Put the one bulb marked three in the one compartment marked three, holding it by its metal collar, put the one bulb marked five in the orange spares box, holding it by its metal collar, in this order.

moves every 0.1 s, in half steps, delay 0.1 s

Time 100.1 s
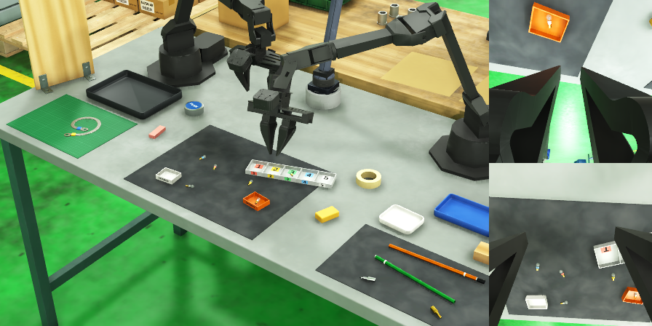C533 R498745710499600501583501444066 L505750645481591464588500453015

done
